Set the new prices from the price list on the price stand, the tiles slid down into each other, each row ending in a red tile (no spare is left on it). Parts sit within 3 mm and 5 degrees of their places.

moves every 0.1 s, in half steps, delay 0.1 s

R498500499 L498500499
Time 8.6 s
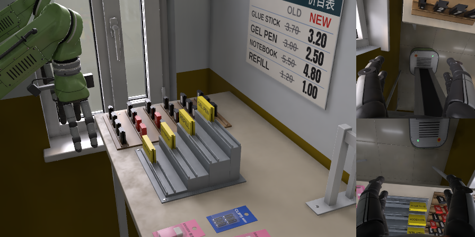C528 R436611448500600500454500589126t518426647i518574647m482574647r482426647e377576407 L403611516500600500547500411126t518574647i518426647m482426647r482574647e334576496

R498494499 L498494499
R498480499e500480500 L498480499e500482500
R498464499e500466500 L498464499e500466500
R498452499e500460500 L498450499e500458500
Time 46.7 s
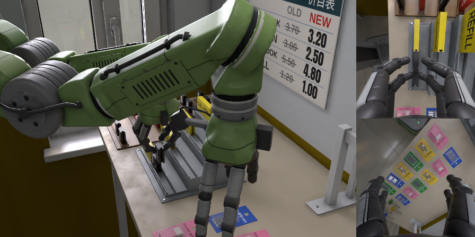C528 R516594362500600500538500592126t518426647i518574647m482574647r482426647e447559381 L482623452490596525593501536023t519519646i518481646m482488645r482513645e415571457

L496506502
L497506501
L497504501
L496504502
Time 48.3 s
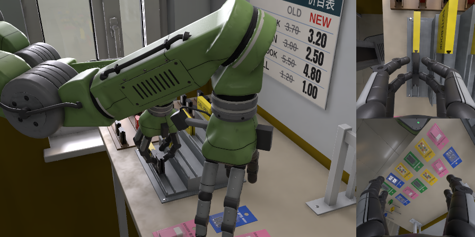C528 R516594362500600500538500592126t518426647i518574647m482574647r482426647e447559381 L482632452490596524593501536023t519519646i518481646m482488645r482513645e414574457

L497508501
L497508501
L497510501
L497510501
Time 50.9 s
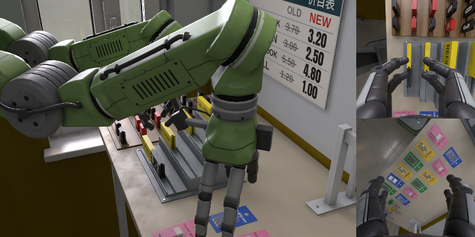C528 R516594362500600500538500592126t518426647i518574647m482574647r482426647e447559381 L483614473491596525594500535028t519522646i518478646m482478646r482521646e413568466

L509502602
L510514600
L513520600
L514528598
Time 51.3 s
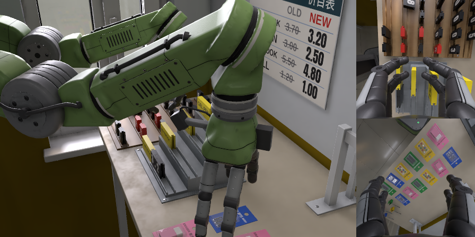C528 R516594362500600500538500592126t518426647i518574647m482574647r482426647e447559381 L485615493489596525593501536028t519522646i518478646m482478646r482521646e415568472

L518534596504500498500
L519538591
L518540589
L514536576
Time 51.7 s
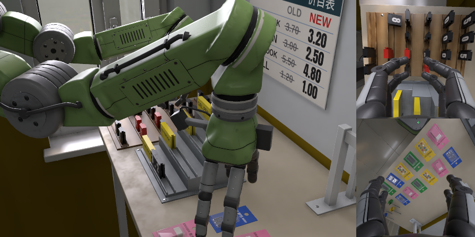C528 R516594362500600500538500592126t518426647i518574647m482574647r482426647e447559381 L490623516489596526593501536028t519522646i518478646m482478646r482521646e422567483

L510528554
L505520532
L500512514
hold
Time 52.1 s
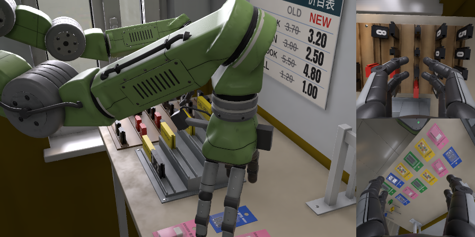C528 R516594362500600500538500592126t518426647i518574647m482574647r482426647e446559381 L492629527489596527593501536028t519522646i518478646m482478646r482521646e425565487

L497500501
hold
hold
hold
hold
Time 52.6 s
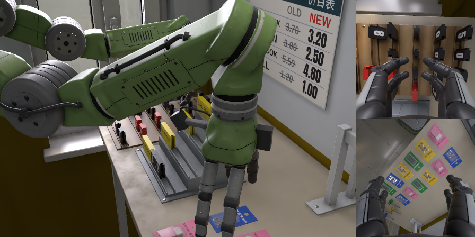C528 R516595362500600500538500592126t518426647i518574647m482574647r482426647e447559381 L492630527490596527593500536028t519522646i518478646m482478646r482521646e424566487

L498514499i500501500m500501500
L497528498502500501500t500492498i500512497m500512497r500489497
L497530498t500498500i500502500m500502500r500499500
L497522501t500494499i500509498m500509498r500492498
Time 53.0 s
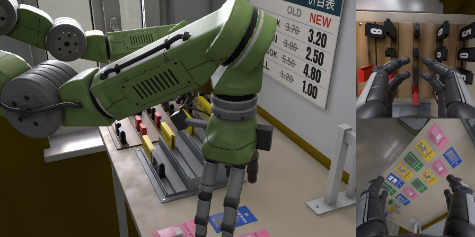C528 R516594362500600500538500592126t518426647i518574647m482574647r482426647e447559381 L492634527489595528593500536018t519518645i518484645m482484645r482516645e425566487

L497512501t500502501i500496501m500496501r500503502
hold
hold
Li500498501m500498501
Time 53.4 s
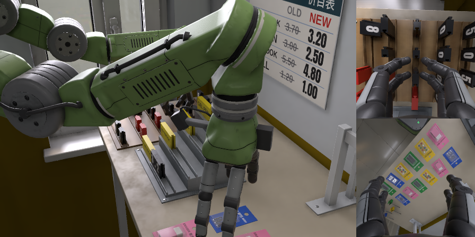C528 R516594362500600500538500592126t518426647i518574647m482574647r482426647e446559381 L492636527489595528593500536022t519520646i518481646m482481646r482518647e425566487

Lm500509501r500491500
Lm500515495r500484494
Lm500517493r500483493
Lm500517492r500484492
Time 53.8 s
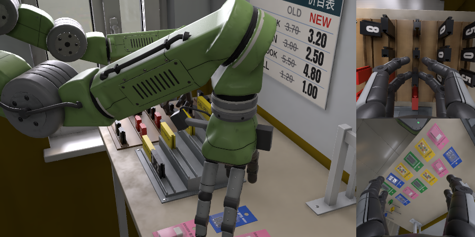C528 R516595362500600500538500592126t518426647i518574647m482574647r482426647e447559381 L492636527489595528593500536023t519520646i518480647m482487646r482512645e425566487

Lr500484492
hold
hold
Lm500516492
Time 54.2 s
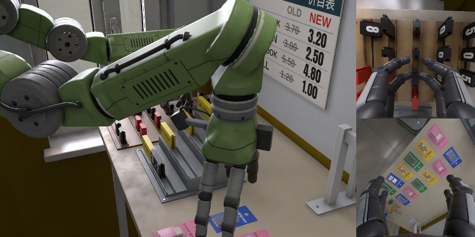C528 R516594362500600500538500592126t518426647i518574647m482574647r482426647e447559381 L492636527489595528593500536023t519520646i518480647m482487645r482512645e425566487

hold
hold
L497492501
L498482499
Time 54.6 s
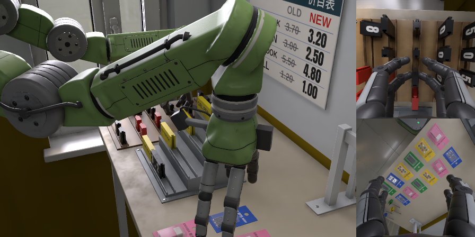C528 R516595362500600500538500592126t518426647i518574647m482574647r482426647e447559381 L492636527489595528593500536023t519520646i518480647m482487645r482512645e425566487

L496460495
L494438484
L490426460
L489424437
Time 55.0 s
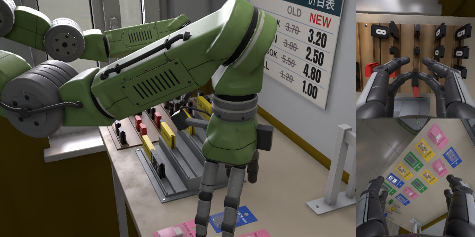C528 R516594362500600500538500592126t518426647i518574647m482574647r482426647e447559381 L492624522490596528594499535023t519520646i518480647m482487645r482512645e423566485

L486432419
L486442409
L486458402
L487474396
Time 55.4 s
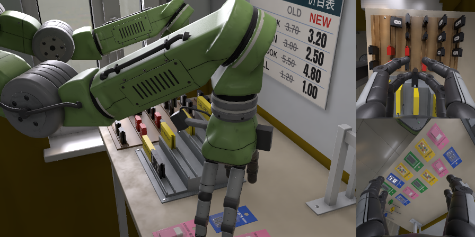C528 R516595362500600500538500592126t518426647i518574647m482574647r482426647e447559381 L489612506490595528594499535023t519520646i518480647m482487645r482512645e420566479

L490488392
L491500391
L490510392
L490518392
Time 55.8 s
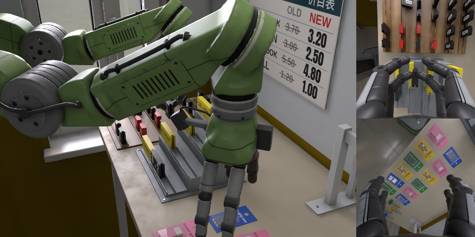C528 R516594362500600500538500592126t518426647i518574647m482574647r482426647e447559381 L488611480490595528593500536023t519520646i518480647m482487645r482512645e418565467

L491522394
L492524396
L492526399
L492528404
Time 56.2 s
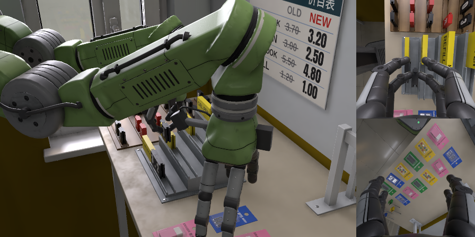C528 R516594362500600500538500592126t518426647i518574647m482574647r482426647e447559381 L486616460489595528593500536023t519520646i518480647m482487645r482512645e418566460

L493524423498502499500
L495520446
L495512471
R496498502 L495506489
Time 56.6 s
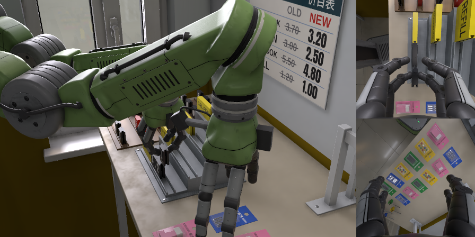C528 R516595362500600500538500592126t518426647i518574647m482574647r482426647e446559381 L486621444489595528594500535023t519520646i518480647m482487645r482512645e419568452

L498502499
hold
hold
hold
hold
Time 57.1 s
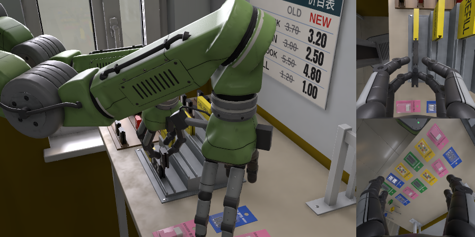C528 R516595362500600500538500592126t518426647i518574647m482574647r482426647e446559381 L486622444490595528594500535023t519520646i518480647m482487645r482512645e419568452

L496500502498500499500
L496502507
L494506508496500499500
L494506508
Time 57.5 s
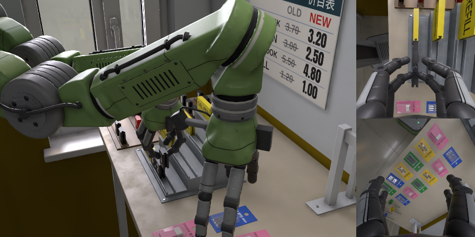C528 R516595362500600500538500592126t518426647i518574647m482574647r482426647e446559381 L485623445490596526594500535023t519520646i518480647m482487645r482512645e418569453

L494506506497500501500
L495506504
L496506502
L497506501
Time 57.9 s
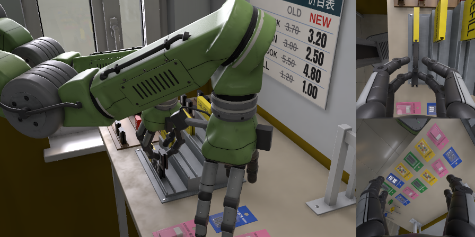C528 R516595362500600500538500592126t518426647i518574647m482574647r482426647e446559381 L485624446489596525594501535023t519520646i518480647m482487645r482512645e418570454

L497504501
L496504502
L496506502
L496508502
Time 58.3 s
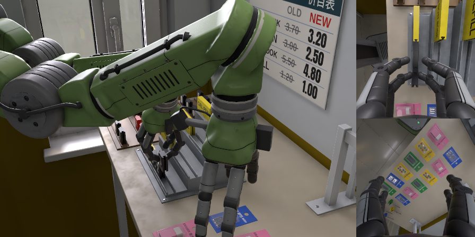C528 R516595362500600500538500592126t518426647i518574647m482574647r482426647e446559381 L485626446489596525594501535023t519520646i518480647m482487645r482512645e418570454

L497508501
L497510501
L497510501
L497510501
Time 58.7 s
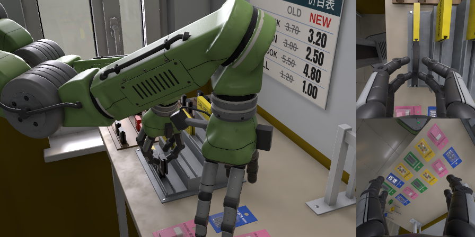C528 R516595362500600500538500592126t518426647i518574647m482574647r482426647e446559381 L485628446489596525594501535023t519520646i518480647m482487645r482512645e418571454

L497510501
L497510501
L497508501
L497510501
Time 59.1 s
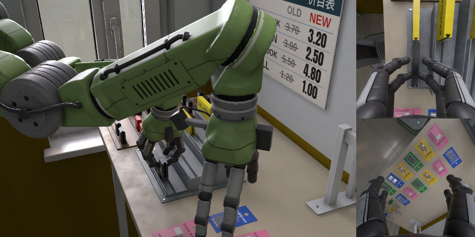C528 R516595362500600500538500592126t518426647i518574647m482574647r482426647e446559381 L485631446489596525594501535023t519520646i518480647m482487645r482512645e418572454

L497510501
L497510501
L497508501
L497510501
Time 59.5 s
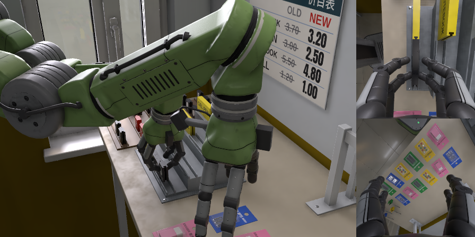C528 R516595362500600500538500592126t518426647i518574647m482574647r482426647e446559381 L485633446489596525594501535023t519520646i518480647m482487645r482512645e418572454

L497510501
L497508501
L497504501
hold
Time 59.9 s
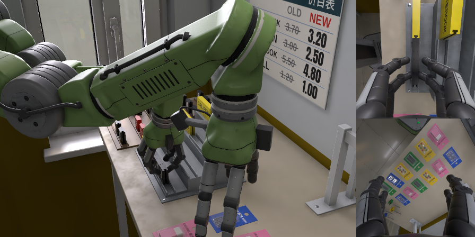C528 R516595362500600500538500592126t518426647i518574647m482574647r482426647e446559381 L485635446489596525594501535023t519520646i518480647m482487645r482512645e418573454

hold
Lm500512495r500488495
Lm500504498r500496498
Lm500499500r500501500
Lt500502500i500498500m500499500r500501500
Lt500503500i500497500m500499500r500501500
Lm500498500r500502500
Lt500501500
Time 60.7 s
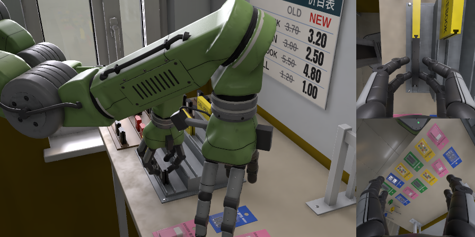C528 R516595362500600500538500592126t518426647i518574647m482574647r482426647e446559381 L485635446490596525594501535027t519522646i518479647m482485645r482514645e418573454

Lt500499500r500501500
Lt500499500m500496501r500505501
L497494501m500495501r500506501
L497484501
L496464502t500501500m500497501r500503501
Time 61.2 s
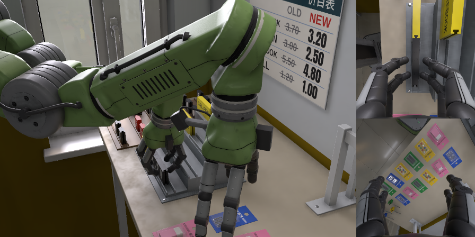C528 R516595362500600500538500592126t518426647i518574647m482574647r482426647e446559381 L485635446489596525594501535028t519522646i518478647m482480646r482519646e418572454

L496442507
L490430527r500501500
L481428550m500499500r500501500
L474436569
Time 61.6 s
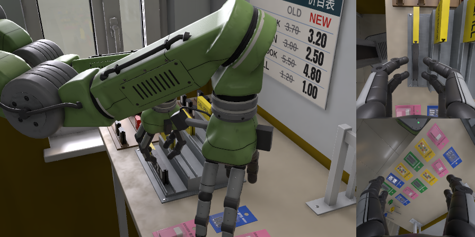C528 R516595362500600500538500592126t518426647i518574647m482574647r482426647e446559381 L484622450490596525594500535029t519523646i518478647m482478647r482521647e415570456

L469448583
L467464591503500502500
L466478595
L467496598
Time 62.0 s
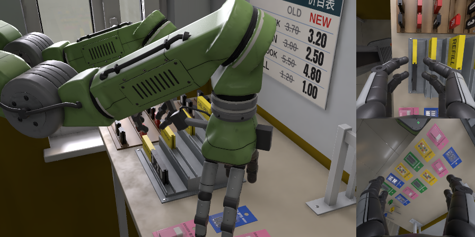C528 R516594362500600500538500592126t518426647i518574647m482574647r482426647e447559381 L478612467491596525594500535029t519523646i518478647m482478647r482522647e408569464

L467510598
L465522597
L466530595
L467538591504498501500
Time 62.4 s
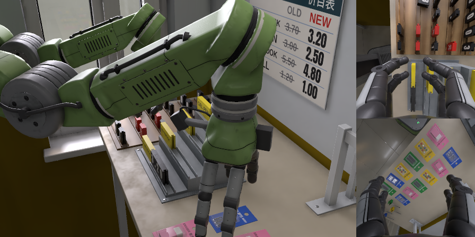C528 R516595362500600500538500592126t518426647i518574647m482574647r482426647e447559381 L471615488490596525594501535029t519523646i518478647m482478647r482522647e401573471

L468540589
L470542586
L471540579
L476534561
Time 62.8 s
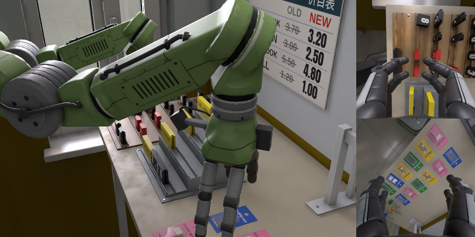C528 R516595362500600500538500592126t518426647i518574647m482574647r482426647e447559381 L465624507489596526593501536029t519523646i518478647m482478647r482522647e397578476

L482524541
L490514522
L496508509
Le494468498
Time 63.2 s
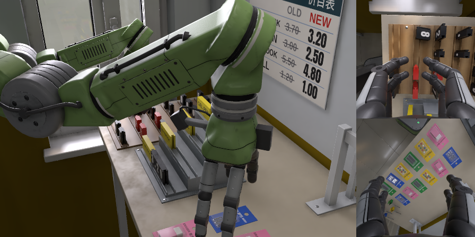C528 R516594362500600500538500592126t518426647i518574647m482574647r482426647e447559381 L462629515489596527593500536029t519523646i518478647m482478647r482522647e395580478

Le494468498
Le494466498
Le494466498
Le494464498
Le494464498
Le494464498
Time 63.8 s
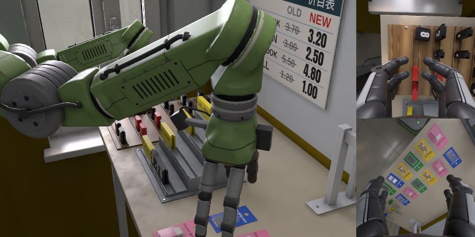C528 R516595362500600500538500592126t518426647i518574647m482574647r482426647e447559381 L462629515489596527593500536029t519523646i518478647m482478647r482522647e395580478

Le494464498
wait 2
L497514501t500498500i500503500m500503500r500497500
L497528501t500497499i500506498m500506498r500494498
L498530499t500487496i500520493m500520493r500481493
L498522499t500499500i500502500m500502500r500498500
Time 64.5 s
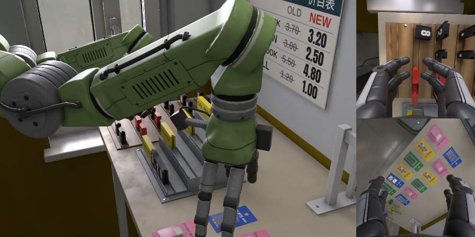C528 R516595362500600500538500592126t518426647i518574647m482574647r482426647e447559381 L462634515489596527593500536016t519517645i518486644m482486644r482514644e395581478

L496512499t500492497i500511496m500511496r500489496
L496506499t500505502i500491503m500493503r500507503
Lt500504502m500492503r500508503
L497500501m500490503r500509503
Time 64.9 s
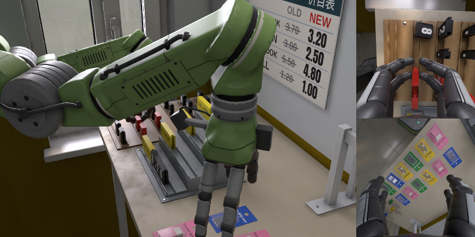C528 R516595362500600500538500592126t518426647i518574647m482574647r482426647e447559381 L462636515489596527593500536017t519517646i518485645m482482646r482518646e395582477

Lm500510500r500490500
Li500498501m500517494r500483494
Lm500517493r500483493
Lm500517492r500483492
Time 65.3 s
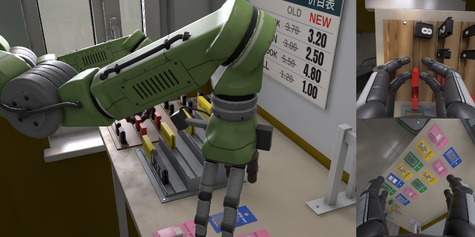C528 R516595362500600500538500592126t518426647i518574647m482574647r482426647e447559381 L462636515489596527593500536022t519519647i518481647m482487646r482513645e395582477

hold
Lm500516492r500484492
hold
hold
Lm500516493
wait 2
L497494501
L497484501
L499462497
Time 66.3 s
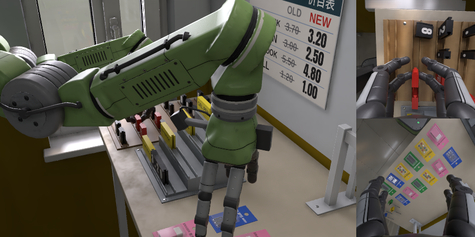C528 R516595362500600500538500592126t518426647i518574647m482574647r482426647e447559381 L462635515489596527593500535023t519519647i518480647m482487645r482512645e395582477

L501440491
L507430471
L515434448
L522452423
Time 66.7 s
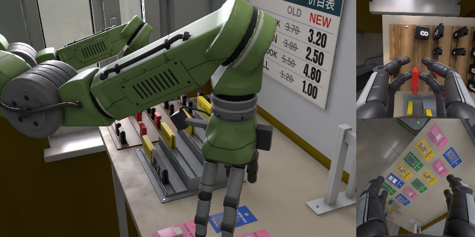C528 R516594362500600500538500592126t518426647i518574647m482574647r482426647e447559381 L464623511490596527594500535023t519519647i518480647m482487645r482512645e397577476

L527472408
L532488401
L533498399
L532504401
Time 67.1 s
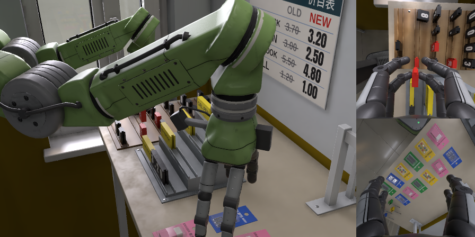C528 R516595362500600500538500592126t518426647i518574647m482574647r482426647e447559381 L470617491489596528594500535023t519519647i518480647m482487645r482512645e402574470

L529506402
L529506402
L530506400
L530506400
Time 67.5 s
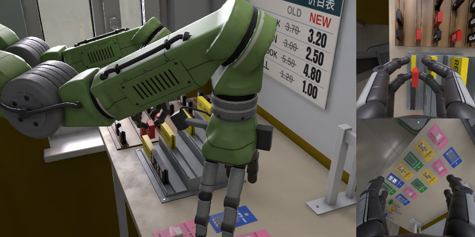C528 R516595362500600500538500592126t518426647i518574647m482574647r482426647e447559381 L477619469489595528593500536023t519519647i518480647m482487645r482512645e410572462

L532506401
L531506403
L529506409
L521504428
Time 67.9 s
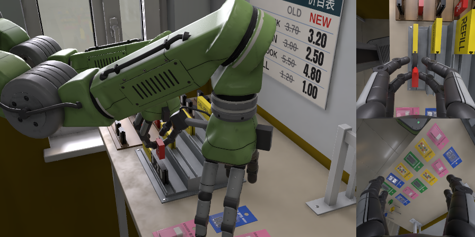C528 R516595362500600500538500592126t518426647i518574647m482574647r482426647e446559381 L485621447489595528593501536023t519519647i518480647m482487645r482512645e419568452

L514502449
L506500473
L501498488
L498500499
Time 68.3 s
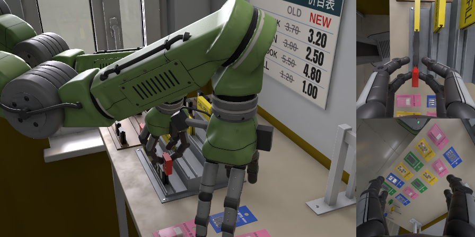C528 R516595362500600500538500592126t518426647i518574647m482574647r482426647e446559381 L488621438489596527593500536023t519519647i518480647m482487645r482512645e422565448

hold
hold
hold
hold
L496500502
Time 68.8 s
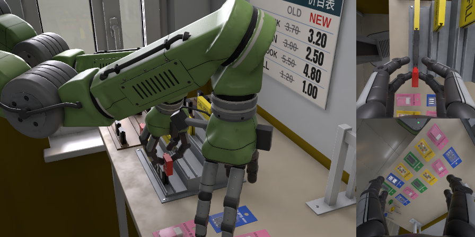C528 R516595362500600500538500592126t518426647i518574647m482574647r482426647e446559381 L488622438489596527593500536023t519519647i518480647m482487645r482512645e422566448

L497504505498500499500
L494506508494502498500
L494506508494502498500
L494506508496500499500
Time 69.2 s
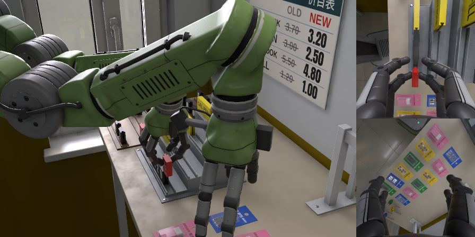C528 R516595362500600500538500592126t518426647i518574647m482574647r482426647e446559381 L488623439490597524594501535023t519519647i518480647m482487645r482512645e421567450

L495506504
L497506501498500499500
L497504501
L496504502
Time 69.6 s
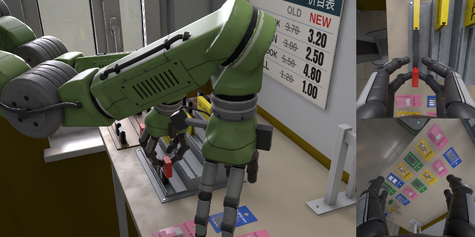C528 R516595362500600500538500592126t518426647i518574647m482574647r482426647e446559381 L488625439490597523594501535023t519519647i518480647m482487645r482512645e421568451

L496504502
L496506502
L497508501
L497508501
